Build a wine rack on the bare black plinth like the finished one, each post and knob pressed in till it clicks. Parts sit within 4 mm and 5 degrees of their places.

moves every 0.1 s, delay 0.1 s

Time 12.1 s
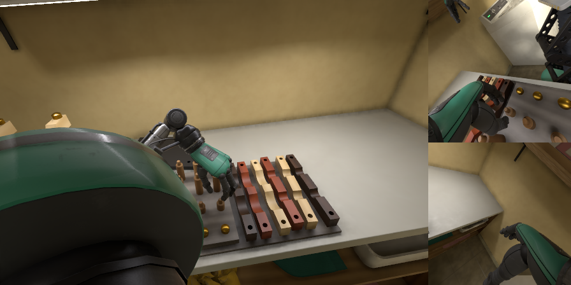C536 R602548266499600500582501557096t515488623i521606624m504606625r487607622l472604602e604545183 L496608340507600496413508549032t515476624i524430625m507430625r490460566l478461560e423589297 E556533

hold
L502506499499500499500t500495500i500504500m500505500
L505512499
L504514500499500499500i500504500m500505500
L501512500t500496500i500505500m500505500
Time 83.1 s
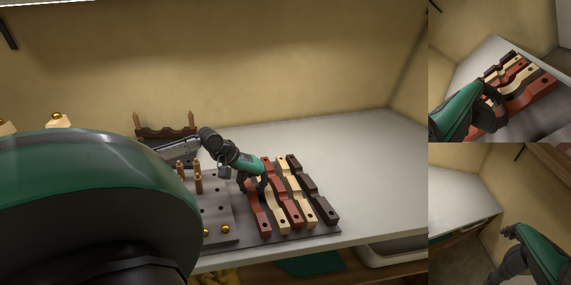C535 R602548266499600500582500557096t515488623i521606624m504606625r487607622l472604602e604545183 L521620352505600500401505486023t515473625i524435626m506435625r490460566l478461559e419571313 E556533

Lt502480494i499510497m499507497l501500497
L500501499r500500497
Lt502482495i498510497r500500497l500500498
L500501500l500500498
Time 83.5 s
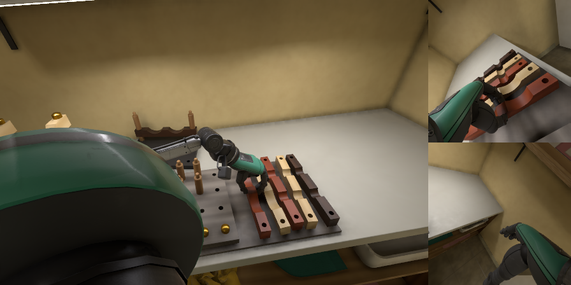C536 R602548266499600500582500557096t515488623i521606624m504606625r487607622l472604602e604545183 L521620352505600500401505486021t515471624i524435626m506435625r491460562l479461556e419571313 E556533

L500500500r499500497l500499498
L500497500
L500490500r500499497l500499498
L500482500
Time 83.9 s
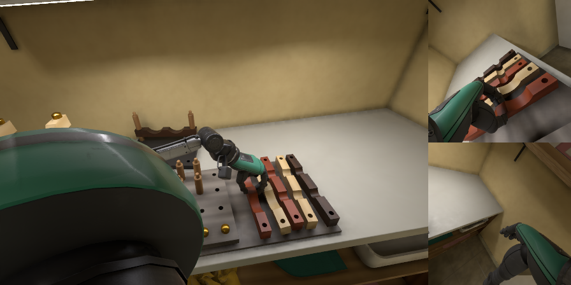C536 R602548266499600500582501557096t515488623i521606624m504606625r487607622l472604602e604545183 L521620352504600500401504486021t514471624i524435626m506435625r490460559l479460554e419571313 E556533

L499476501
L497475504500499502500r500499498l500499498
L490479514499496507500
L482485526498493511500
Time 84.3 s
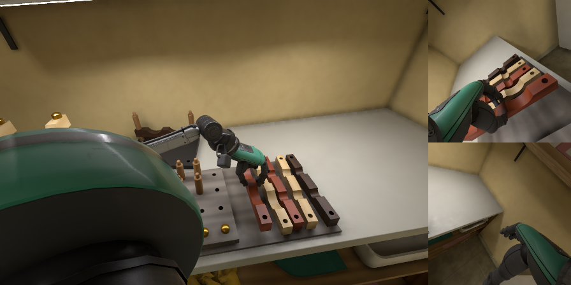C536 R602548266499600500582500557096t515488623i521606624m504606625r487607622l472604602e604545183 L520611353503600500401503485021t514471624i524435626m506435625r490459557l478459552e419569314 E556533

L475488535497490511500r499499499
L472487538498488509500e502486509
L471487539499487505500e500491504
L470487540500485502500e500497501
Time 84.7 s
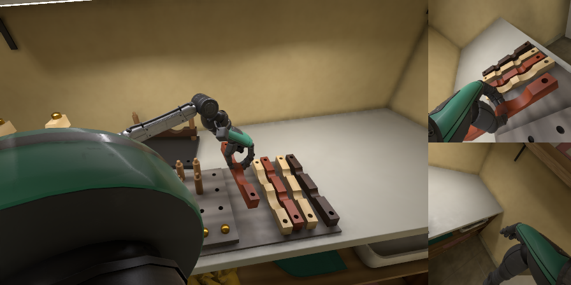C536 R602548266499600500582501557096t515488623i521606624m504606625r487607622l472604602e604545183 L509605366489599496405488472021t514471624i524435626m506435625r490458556l478458551e421564319 E556533

L469487541500485501500e500498501
L470487541501485501500e501496503
L470486540501484501500e502495504
L469486539500484500500e502493505
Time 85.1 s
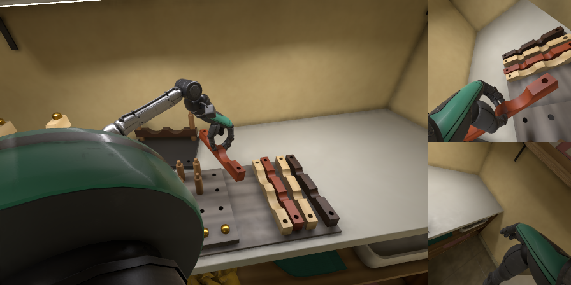C535 R602549266499600500582501557096t515488623i521606624m504606625r487607622l472604602e604545183 L496600384488599492414486451021t514471624i524435626m506435625r490458556l478458551e421562320 E556533

L468485539500484500500
L468485538501483501500
L468485535501482501500
L467485533501482500500
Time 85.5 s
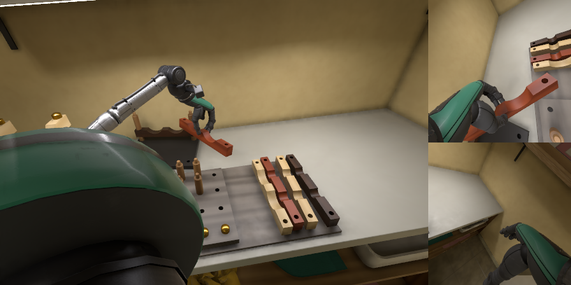C536 R602548266499600500582500557096t515488623i521606624m504606625r487607622l472604602e604545183 L482594401490599489429486431021t514471624i524435626m506435625r490458556l478458551e422559323 E556533

L467484531501483500500
L468485528501483501500
L468485525500482501500
L469484523500482501500
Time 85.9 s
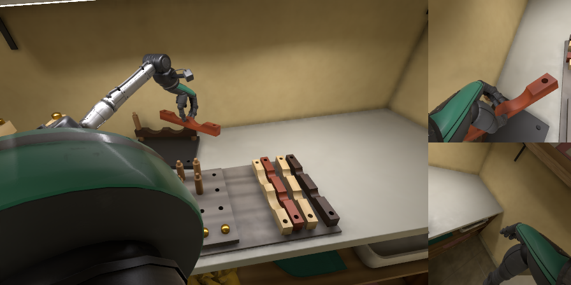C536 R602548266499600500582500557096t515488623i521606624m504606625r487607622l472604602e604545183 L467588414493599487449486415021t514471624i524435626m506435625r490458556l478458551e424555326 E556533

L469484522501482501500
L469485521501482500500
L468486521503483500500
L469488521505485500500
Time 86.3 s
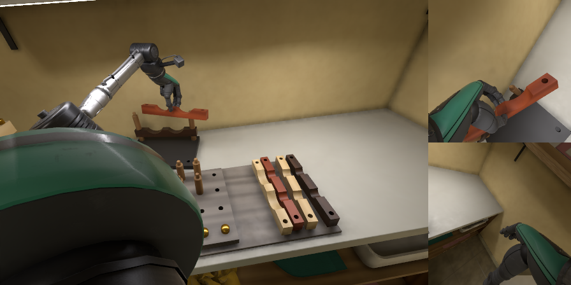C536 R602548266499600500582501557096t515488623i521606624m504606625r487607622l472604602e604545183 L453581424497599486475485404021t514471624i524435626m506435625r490458556l478458551e427548329 E556533

L472493519509489500500
L477498516512493499500e493509494
L483503511510496500500
L489504506507497500500
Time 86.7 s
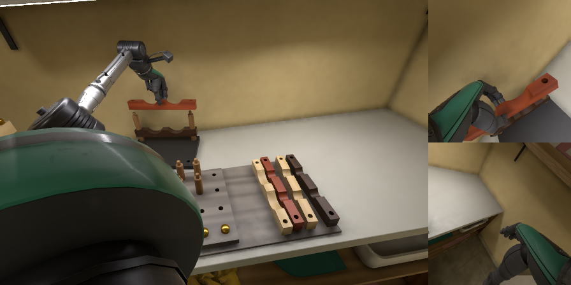C536 R602548266499600500582501557096t515488623i521606624m504606625r487607622l472604602e604545183 L440579433500600499492499400021t514471624i524435626m506435625r490458556l478458551e426549328 E556533

L495503503
hold
hold
hold
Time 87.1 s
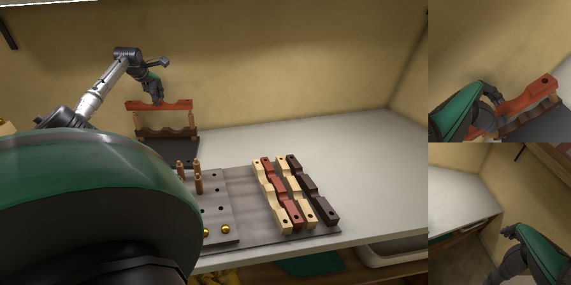C536 R602548266499600500582501557096t515488623i521606624m504606625r487607622l472604602e604545183 L438580435500600503494503400021t514471624i524435626m506435625r490458556l478458551e425550327 E556533

L503501498501500500500
L505503498501499499500
L503505498
L501505499
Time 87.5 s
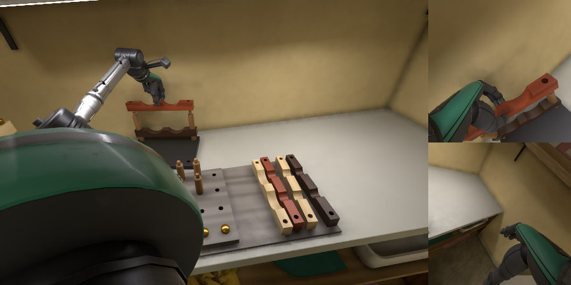C536 R602548266499600500582501557096t515488623i521606624m504606625r487607622l472604602e604545183 L439581434501600504495504400021t514471624i524435626m506435625r490458556l478458551e425552327 E556533

L500505500
L500505500
L500506499
L500507499
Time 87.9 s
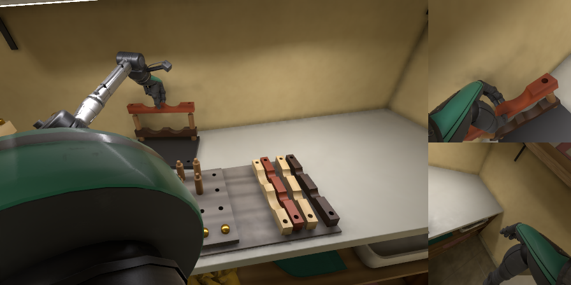C536 R602548266499600500582500557096t515488623i521606624m504606625r487607622l472604602e604545183 L440584434501600504495504400021t514471624i524435626m506435625r490458556l478458551e424553326 E556533

L500509500
L500507501
L500504500
hold
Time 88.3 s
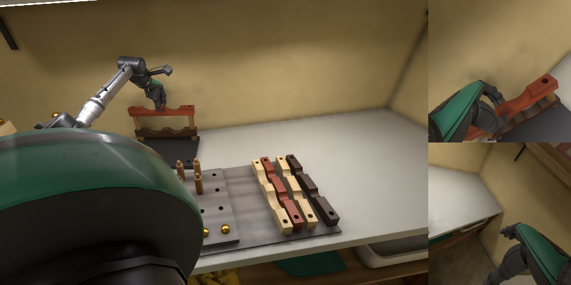C536 R602548266499600500582501557096t515488623i521606624m504606625r487607622l472604602e604545183 L440587434501600504495504400021t514471624i524435626m506435625r490458556l478458551e424554326 E556533

hold
hold
Lt502487497i499508498m500505499
L500498500t501496499i500503499m500502499
L501489499t500501500i500499500m500499500
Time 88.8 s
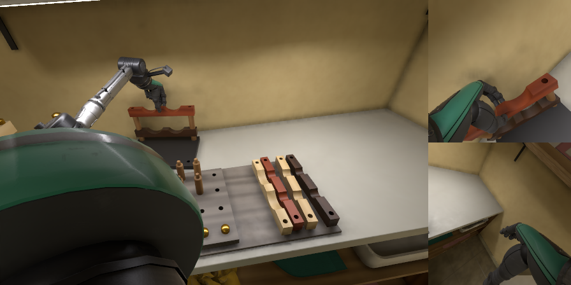C535 R602548266499600500582500557096t515488623i521606624m504606625r487607622l472604602e604545183 L439587434501600504495504400021t514471624i524435626m506435625r490458556l478458551e424554326 E556533

L503480498501498500500t500501500i500498500
L513481495502493501500t500501500i500498500m500498500
L523488490503487501500t500504500i500496500m500496500r500501501l500501501
L526495490503484501500i500496500r500503503
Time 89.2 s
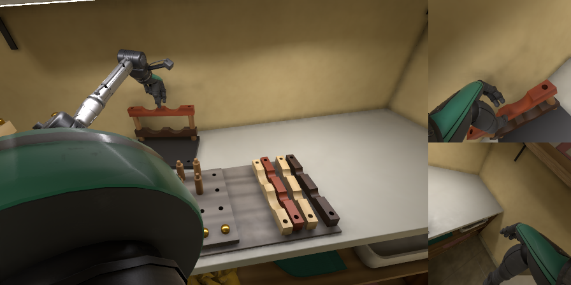C536 R602548266499600500582501557096t515488623i521606624m504606625r487607622l472604602e604545183 L442581433501600505500505400025t514473625i524433626m506433625r490458556l478458551e424553326 E556533

L526498490503483501500t501503500r500502506l501502505
L527500481503483501500r500501504l501501503
L527502470503483501500r500500503l501502504e495506494
L524508462503485501500r500499504l500501504e492508491
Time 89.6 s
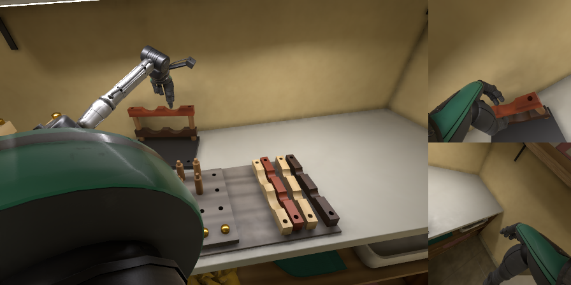C536 R602548266499600500582501557096t515488623i521606624m504606625r487607622l472604602e604545183 L453580428497599510524511404032t515476625i524430626m506430625r490460561l478460555e423555325 E556533

L522512456502488501500r500500504
L520515454501490501500r500499503l500499503
L519515454501490500500r500500502l501500501
L518516453501491500500
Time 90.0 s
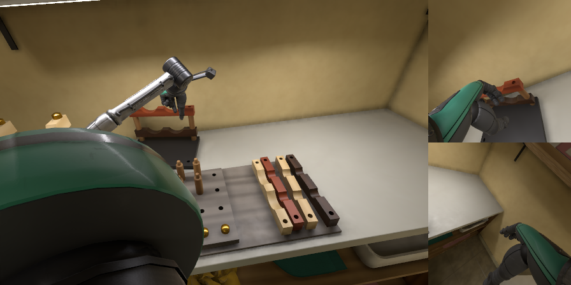C535 R602548266499600500582501557096t515488623i521606624m504606625r487607622l472604602e604545183 L464584410492599514542516411032t515476625i524429626m506430625r490460565l478461559e420560320 E556533

L517515453500492500500e495506492
L518515453500492500500e497502496
L518516454500493501500e500501499
L517515457500494501500e501503500
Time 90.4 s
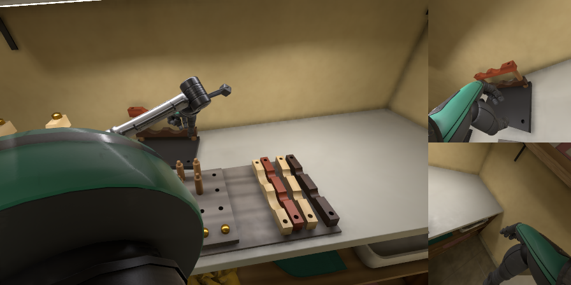C535 R602548266499600500582501557096t515488623i521606624m504606625r487607622l472604602e604545183 L472590389491598516554518418032t515476625i524429626m506430625r490460566l479461559e418564317 E556533

L515514462499495500500e504500503
L511513473499496500500
L506511484
L503507493
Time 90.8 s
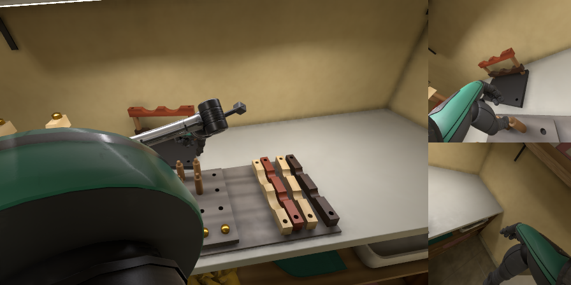C535 R602549266499600500582501557096t515488623i521606624m504606625r487607622l472604602e604545183 L478597373488598516560520423032t515476625i524429626m506430625r490460566l479461559e419564317 E556533

hold
hold
hold
L499507499499500500500t500494500i500506500m501504501
